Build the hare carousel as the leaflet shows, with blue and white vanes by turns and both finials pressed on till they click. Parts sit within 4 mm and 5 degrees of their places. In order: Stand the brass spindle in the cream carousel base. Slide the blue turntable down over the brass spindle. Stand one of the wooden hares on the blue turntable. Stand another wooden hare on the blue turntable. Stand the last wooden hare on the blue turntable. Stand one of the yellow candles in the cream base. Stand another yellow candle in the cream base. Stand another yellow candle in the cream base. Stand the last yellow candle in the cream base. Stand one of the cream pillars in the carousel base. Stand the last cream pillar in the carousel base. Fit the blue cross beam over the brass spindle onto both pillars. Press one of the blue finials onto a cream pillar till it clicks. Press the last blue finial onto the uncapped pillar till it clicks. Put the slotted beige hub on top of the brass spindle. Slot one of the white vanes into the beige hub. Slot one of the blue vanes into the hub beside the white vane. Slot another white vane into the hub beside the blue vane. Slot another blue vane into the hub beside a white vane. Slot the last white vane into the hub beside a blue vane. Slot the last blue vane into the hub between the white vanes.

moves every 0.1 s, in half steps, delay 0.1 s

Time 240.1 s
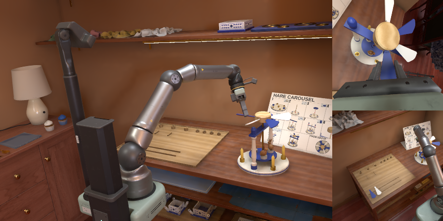C518 R583635614518586452482455412036e493577598

R499502501500500497500
hold
R500500500
hold
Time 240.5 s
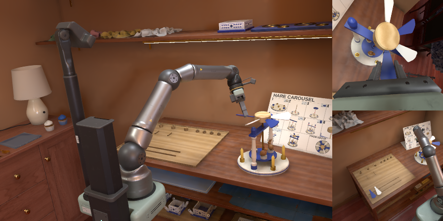C518 R583635614519586452481455412036e493576598

hold
hold
R499500499500496500500
R498500496500494500500
R498500493500490500500
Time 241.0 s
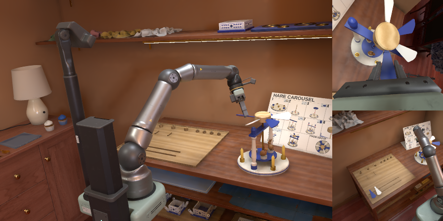C518 R582635614520586453484455412036e492575598

R497500489500484500500
R495500485500478500500
R498500482500474500500
R499500480500468500500
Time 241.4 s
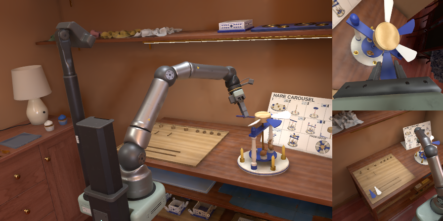C518 R582635610527586457497455411036e487569594

R499500477500464500500
R499500477500464500500
R502500477500464500500
R503500476500464500500
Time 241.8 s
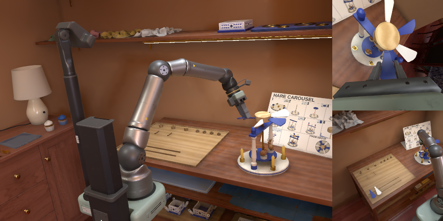C518 R582635605539586466522455413036e482562586

R506500476500464500500
R508498477500464500500
R511500477500464500500
R512500478500464500500
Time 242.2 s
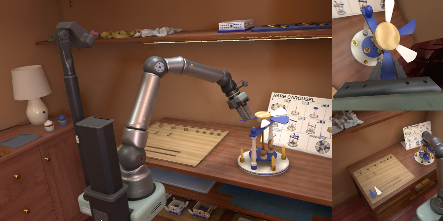C518 R584635600547586478545455423036e479556577

R512500478500464500500
R513500480500464500500
R515500481500464500500
R516500482500464500500
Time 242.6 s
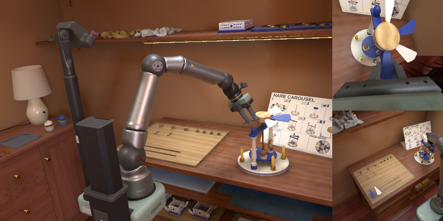C518 R587635596551586491565455438036e479553569

R516500482500464500500
R519500485500464500500
R521500487500464500500
R521500487500462500500
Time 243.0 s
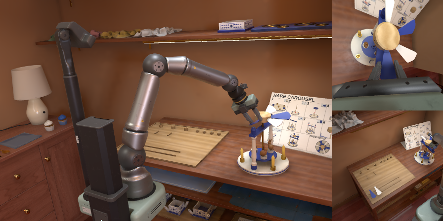C518 R591635592551586505579455459036e481552562

R521500489500462500500
R522500491500464500500
R524500492500464500500
R522500494500464500500
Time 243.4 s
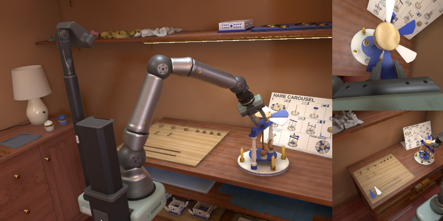C518 R596635590548586519588455482036e486553555

R523498496500464500500
R521500498500468500500
R518500498500470500500
R517500499499470501500
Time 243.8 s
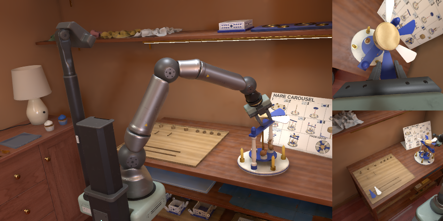C518 R600635590541586530589455505036e493556549

R518498501497470500500
R517500502497474500500
R513500501497480500500
R510500501499486501500
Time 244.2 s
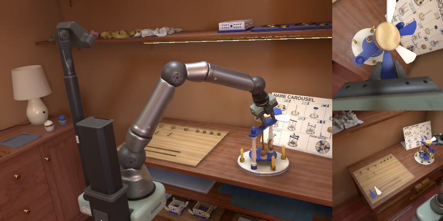C518 R604635590534587536587456523036e499560546

R506500503500490500500
R504500501500494500500
hold
hold
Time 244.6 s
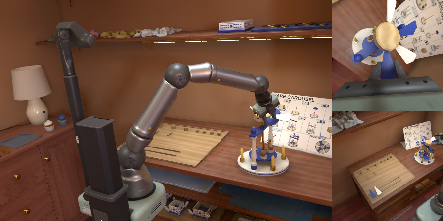C518 R605635590532587538586457528036e501561546

hold
R500500500499498499511
hold
R500500500500500500500
R500500500
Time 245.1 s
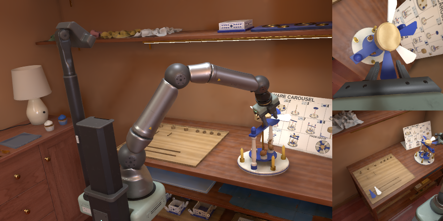C518 R605635590532587537585456529047e501561546

R499494499
R497484497
R494468495
R491450492
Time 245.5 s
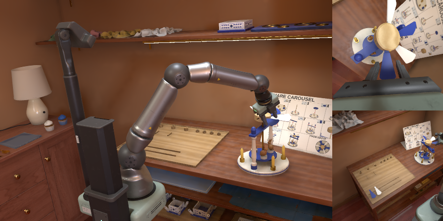C518 R605632590532587537585456528047e500560545

R479452496501502501506
R464470510503504503500
R446494526502506504500
R429516538503508506500
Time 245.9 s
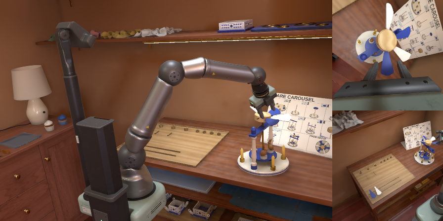C518 R598624590532587538587457526053e492556546

R417528545504512507500
R412532550504512507500
R411532551504512507500
R410532550504512507500
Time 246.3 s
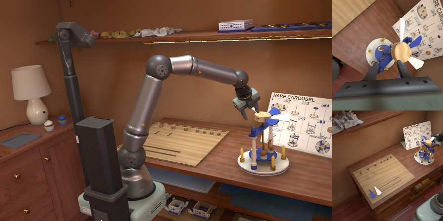C518 R580630601531587538590460517053e480550549

R408532551504510507500
R410532552504510507500
R411532551504512507500
R410532550504512507500
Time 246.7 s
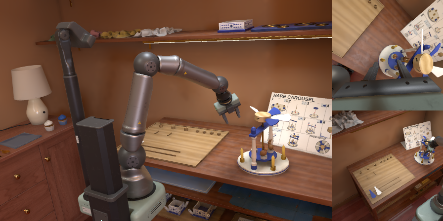C518 R560637612530587538593464507053e469547550

R410532550504512507500
R411532551504512507500
R410532552504510507500
R410534550504510507500
